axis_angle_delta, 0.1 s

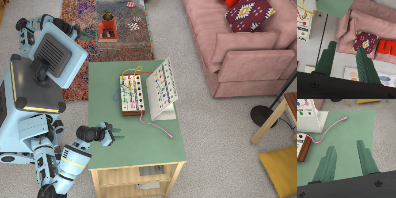R 455 -383 1066, 81 7 -58, 9 -100 0, 34. L 457 378 1067, 81 -7 -58, 8 100 0, 34. Base. Camera 251 -1059 2350, 26 53 -81, 94 -34 8

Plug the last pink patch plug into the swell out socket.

right position: 0.0 0.2 0.1; rotation: -0.95 0.14 -0.27 0.2
left position: 0.0 0.2 -0.1; rotation: -0.95 -0.02 -0.32 0.2
base: 0.7 2.6 5.0
